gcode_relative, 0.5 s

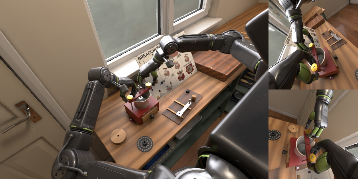R 493 -59 178, 0 -1 -100, 57 82 0, 33, tips 15 22 125, 24 70 125, 6 71 125, -10 40 60, -22 40 54. L 494 67 179, 1 1 -100, -19 98 1, 34, tips 15 -22 125, 24 -71 125, 6 -71 125, -10 -41 60, -22 -41 53. Base. Camera 63 296 682, 62 -38 -69, -62 -77 -13

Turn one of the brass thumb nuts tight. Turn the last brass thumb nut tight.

T1 G91 G1 X0.0 Y0.1 Z0.2 A-0.2 B0.3 C52.3 S33.2
T1 M100 (ring) 0.1 0.9 3.2
T1 M100 (little) 0.2 -0.9 3.6
T2 G91 G1 X0.0 Y-0.3 Z-0.4 A-0.4 B0.1 C52.1 S33.8
T2 M100 (ring) 0.1 0.8 3.6
T2 M100 (little) 0.8 1.5 2.4
